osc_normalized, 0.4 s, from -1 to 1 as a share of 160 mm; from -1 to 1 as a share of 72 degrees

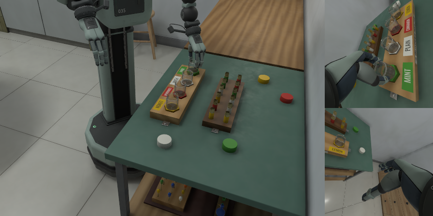R 492 -264 231, 0 0 -100, 100 0 0, 81, tips 13 -10 103, 18 89 104, 3 90 105, -11 90 102. L 444 150 77, 0 -1 -100, -100 7 0, 37, tips 13 -13 104, 20 -63 105, 5 -63 105, -9 -36 47. Base. Camera 1320 -500 667, -69 39 -61, 48 88 3

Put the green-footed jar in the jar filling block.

[0.000, 0.000, 0.000, 0.000, 0.000, 0.000, -1.00, 0.000, 0.000, 0.000, 0.000, 0.000, 0.000, 0.000, 0.000, 0.000, 0.000, 0.000, 0.000, -0.003, 0.000, -0.053, 0.000, 0.000, 0.000, 0.46, 0.000, 0.000, 0.000, 0.000, 0.000, 0.000, 0.000, 0.000, 0.000, 0.000, 0.000, 0.000, 0.000, 0.000, 0.000]
